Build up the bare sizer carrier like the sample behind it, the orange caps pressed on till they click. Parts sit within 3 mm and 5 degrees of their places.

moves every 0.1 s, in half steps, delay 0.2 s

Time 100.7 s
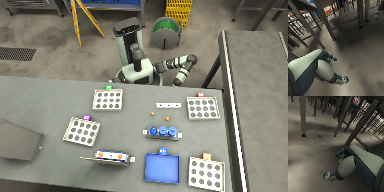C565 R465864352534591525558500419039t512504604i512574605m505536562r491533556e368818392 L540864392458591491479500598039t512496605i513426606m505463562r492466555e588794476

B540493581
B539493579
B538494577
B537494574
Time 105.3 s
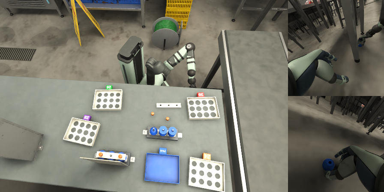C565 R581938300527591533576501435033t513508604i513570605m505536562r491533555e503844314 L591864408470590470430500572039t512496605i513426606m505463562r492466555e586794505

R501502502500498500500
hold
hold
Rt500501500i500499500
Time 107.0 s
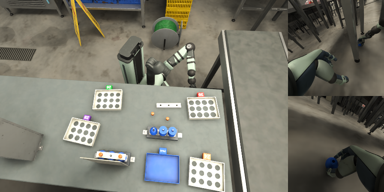C565 R581938301526591533577501436022t512515604i513563605m506536557r491533552e504843314 L591864408470591470430500572039t512496605i513426606m505463562r492466555e586794505

Rm500501499
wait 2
R500494500
R498476501
R492454507
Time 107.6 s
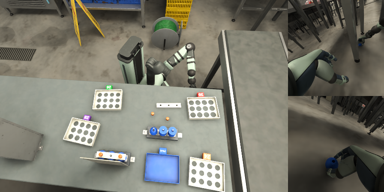C565 R581937301526591533577501436023t512515604i513563605m506537556r491534550e503842314 L591864408470591470430500572039t512496605i513426606m505463562r492466555e586794505

R479430519500494500500
R466414532498490501500
R458406539500490500500
R456404543500488500500t501508499i501493499r500501500
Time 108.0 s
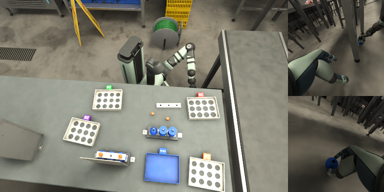C565 R578926304526591534578501438023t512515604i513563605m506537556r491534550e496831310 L591864408470590470430500572039t512496605i513426606m505463562r492466555e586794505

R454406544500488500500t501509499i501492499m500500499r500501499
R456408543500488500500t501510499i501491499m500500498r500501498
R456406543500488500500t501511498i501489498
R456404543500486500500t501512498i501488498m500500498r500501498
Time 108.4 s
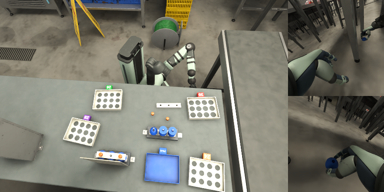C565 R569907313523591535583500444022t513515604i513563605m506537555r491535549e480818309 L591864408469590470430500572039t512496605i513426606m505463562r492466555e586794505

R454406544501488502500
R454406544501488502500
R456406543500488500500
R457408542500488500500
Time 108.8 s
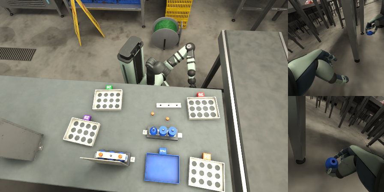C565 R559887323520591537588500452022t513516604i513563605m506537553r491536547e463812311 L591864408469590470430500572039t512496605i513426606m505463562r492466555e586794505

R460414538501490502500
R466428532501492502500
R477454520500494500500
R489478509t501511498i501489498
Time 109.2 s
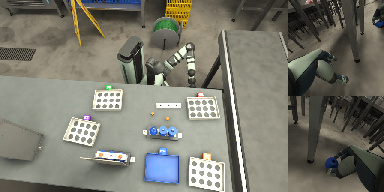C565 R550867332517591539592500460022t513516604i513563605m506537553r491536547e451814314 L591864408469590470430500572039t512496605i513426606m505463562r492466555e586794505

R497492502t501507499i501493499
Rt500505499i500495499m500500501r500499501
R500498500m500500502r500499502
hold
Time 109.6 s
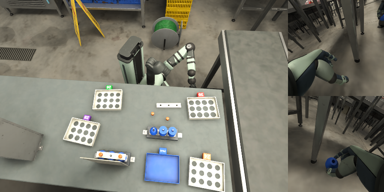C565 R549864333517591539592500461022t513515604i513563605m506537553r491536547e450814314 L591864408470591470430500572039t512496605i513426606m505463562r492466555e586794505

Rm500500502 B500500499
B497501494
B493503486
B489504477
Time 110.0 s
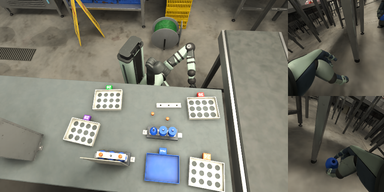C565 R548864333517591539592500461023t512515604i512563605m506537556r491535549e449814315 L590864408469591471431500572039t512496605i513426606m505463562r492466555e586794505

B485506468
B481508460
B478509452
B475511444
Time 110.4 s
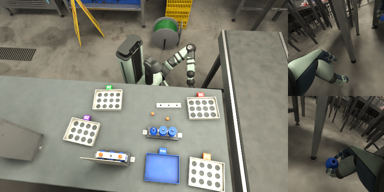C565 R535864333520591537588500453023t512515604i512563605m506537556r491535549e434814324 L584864404467591473437500578039t512496605i513426606m505463562r492466555e588794501

B472512438
B469514433
B467515428
B465516423
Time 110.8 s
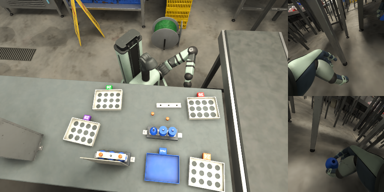C565 R508864337526591533578500438023t512515604i512563605m506537556r491535549e408814346 L569864398463591480452500588039t512496605i513426606m505463562r492466555e591794493

B464516420
B463517417
B462518415
B462517417
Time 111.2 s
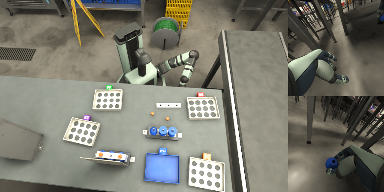C565 R475864349534591526561500421023t512515604i512563605m506537556r491535549e380814382 L549864394459591489474500597039t512496605i513426606m505463562r492466555e592794481

B462517417
B463517419
B465516421
B466515425
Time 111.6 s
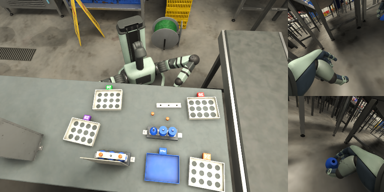C565 R442864373539591516538500407023t512515604i512563605m506537556r491535549e361814424 L525864396458591501501500600039t512496605i513426606m505463562r492466555e591794469

B468514429
B470513435
B473512441
B476511448
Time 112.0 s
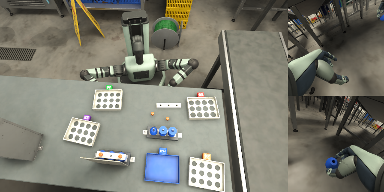C565 R422864396542591507518500402023t512515604i512563605m506537556r491535549e353814464 L508864402459591509522500598039t512496605i513426606m505463562r492466555e587794460

B480509455
B483507463
B487505472
B491503481
